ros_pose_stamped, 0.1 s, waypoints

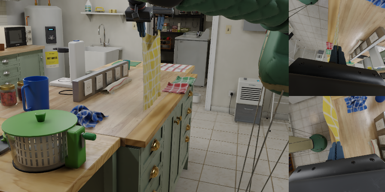R 685 -168 1320, 0 48 -88, 100 -1 0, 2. L 687 100 1307, 0 -49 -87, 100 -1 0, 2. Base. Camera 259 1327 1400, 31 -91 -28, -95 -32 2
right_pose: {position: {x: 0.6848, y: -0.1681, z: 1.3204}, orientation: {x: -0.687, y: -0.682, z: -0.176, w: 0.177}}
right_gripper: {position: 0.0018}
left_pose: {position: {x: 0.6869, y: 0.1004, z: 1.3073}, orientation: {x: 0.689, y: 0.680, z: -0.177, w: 0.177}}
left_gripper: {position: 0.0019}
base: {forward: 0.0000, left: 0.0000, turn_left: 0.000}

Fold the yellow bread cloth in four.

right_pose: {position: {x: 0.6849, y: -0.1638, z: 1.3209}, orientation: {x: -0.687, y: -0.682, z: -0.176, w: 0.177}}
right_gripper: {position: 0.0000}
left_pose: {position: {x: 0.6869, y: 0.1046, z: 1.3070}, orientation: {x: 0.689, y: 0.680, z: -0.178, w: 0.176}}
left_gripper: {position: 0.0000}
base: {forward: -0.0001, left: -0.0092, turn_left: -0.001}
